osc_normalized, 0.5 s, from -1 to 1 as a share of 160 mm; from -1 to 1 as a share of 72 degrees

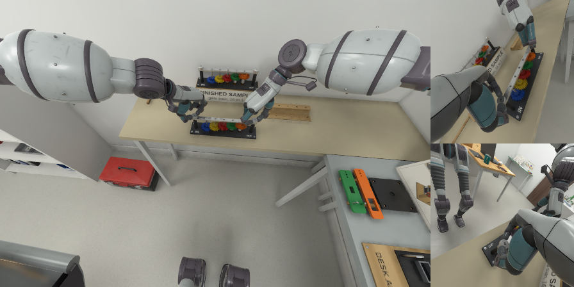R 649 -79 77, -1 -2 -100, -55 84 -1, 7, tips 27 38 133, 26 77 135, 9 54 80. L 637 166 79, 1 1 -100, -81 59 0, 7, tips 24 -39 132, 26 -77 135, 9 -55 80. Base. Camera 204 11 577, 53 8 -84, 15 -99 0

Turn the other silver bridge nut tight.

[0.003, -0.012, 0.000, -0.001, -0.007, -0.347, 1.00, 0.000, 0.000, 0.000, 0.000, 0.000, 0.000, 0.000, 0.013, -0.002, 0.010, -0.004, 0.000, 0.005, -0.005, -0.348, 1.00, 0.000, 0.000, 0.000, 0.000, 0.000, 0.000, 0.000, 0.000, 0.000, 0.000, 0.000, 0.000]
